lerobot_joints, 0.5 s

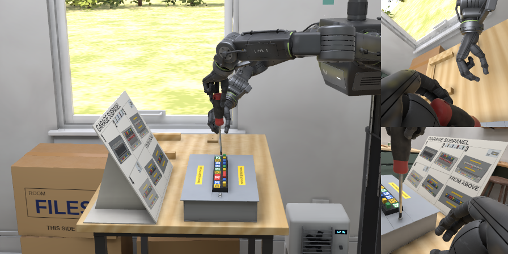R joints 62 41 -85 109 35 -32 79, 511 10 114, -3 59 -81, 94 28 17, 18, tips 13 24 104, 20 54 105, 5 55 105, -8 34 56, -18 33 50. L joints 106 46 -107 91 121 -54 -37, 548 141 244, 0 2 -100, -30 95 2, 26, tips 12 -20 104, 20 -58 105, 5 -58 105, -8 -36 47, -18 -35 43. Torso joints 751. Base. Camera 861 1698 619, -14 -95 -27, -99 15 -1
{"right_j1.pos": 62.0, "right_j2.pos": 40.8, "right_j3.pos": -84.8, "right_j4.pos": 108.6, "right_j5.pos": 35.0, "right_j6.pos": -31.9, "right_j7.pos": 79.2, "right_grip.pos": 22, "right_thumb_x.pos": 12.5, "right_thumb_y.pos": 24.1, "right_thumb_z.pos": 104.2, "right_index_x.pos": 20.0, "right_index_y.pos": 54.1, "right_index_z.pos": 105.3, "right_middle_x.pos": 5.1, "right_middle_y.pos": 55.1, "right_middle_z.pos": 105.2, "right_ring_x.pos": -8.3, "right_ring_y.pos": 33.7, "right_ring_z.pos": 55.7, "right_little_x.pos": -18.0, "right_little_y.pos": 32.7, "right_little_z.pos": 50.2, "left_j1.pos": 105.8, "left_j2.pos": 45.8, "left_j3.pos": -106.9, "left_j4.pos": 91.2, "left_j5.pos": 121.3, "left_j6.pos": -53.8, "left_j7.pos": -36.8, "left_grip.pos": 32, "left_thumb_x.pos": 12.5, "left_thumb_y.pos": -19.7, "left_thumb_z.pos": 104.3, "left_index_x.pos": 20.3, "left_index_y.pos": -58.4, "left_index_z.pos": 105.4, "left_middle_x.pos": 5.3, "left_middle_y.pos": -58.3, "left_middle_z.pos": 104.7, "left_ring_x.pos": -8.3, "left_ring_y.pos": -36.2, "left_ring_z.pos": 46.9, "left_little_x.pos": -18.0, "left_little_y.pos": -34.7, "left_little_z.pos": 42.6, "t1.pos": 750.5, "forward.pos": 0.0, "left.pos": 0.0, "turn_left.pos": 0.0}

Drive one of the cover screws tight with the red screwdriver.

{"right_j1.pos": 62.0, "right_j2.pos": 40.8, "right_j3.pos": -84.8, "right_j4.pos": 108.6, "right_j5.pos": 35.0, "right_j6.pos": -31.9, "right_j7.pos": 79.2, "right_grip.pos": 22, "right_thumb_x.pos": 12.5, "right_thumb_y.pos": 23.9, "right_thumb_z.pos": 104.3, "right_index_x.pos": 20.0, "right_index_y.pos": 53.6, "right_index_z.pos": 104.8, "right_middle_x.pos": 5.1, "right_middle_y.pos": 55.1, "right_middle_z.pos": 105.1, "right_ring_x.pos": -8.3, "right_ring_y.pos": 33.7, "right_ring_z.pos": 55.7, "right_little_x.pos": -17.9, "right_little_y.pos": 32.5, "right_little_z.pos": 50.1, "left_j1.pos": 98.7, "left_j2.pos": 39.8, "left_j3.pos": -98.7, "left_j4.pos": 78.0, "left_j5.pos": 130.5, "left_j6.pos": -71.1, "left_j7.pos": -66.6, "left_grip.pos": 14, "left_thumb_x.pos": 14.2, "left_thumb_y.pos": -39.7, "left_thumb_z.pos": 98.4, "left_index_x.pos": 18.9, "left_index_y.pos": -50.2, "left_index_z.pos": 103.5, "left_middle_x.pos": 5.1, "left_middle_y.pos": -47.1, "left_middle_z.pos": 100.7, "left_ring_x.pos": -8.6, "left_ring_y.pos": -35.6, "left_ring_z.pos": 46.5, "left_little_x.pos": -17.4, "left_little_y.pos": -34.0, "left_little_z.pos": 43.4, "t1.pos": 750.5, "forward.pos": 0.0, "left.pos": 0.1, "turn_left.pos": 0.0}
